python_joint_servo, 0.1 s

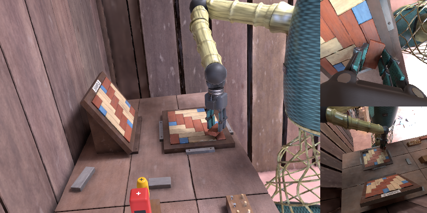R joints 103 28 57 136 -101 -63 43, 446 -23 82, 0 0 -100, -90 44 1, 39. Torso joints 661. Base. Camera 408 970 642, 25 -87 -42, -97 -23 -10
arm.servo_j([1.798, 0.496, 0.996, 2.368, -1.766, -1.100, 0.742])
arm.gripper.move(0.039)
torso.move(0.661)
base.move(0.000, 0.000, 0.000)

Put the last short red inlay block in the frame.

arm.servo_j([1.844, 0.608, 0.932, 2.394, -1.770, -1.078, 0.508])
arm.gripper.move(0.029)
torso.move(0.660)
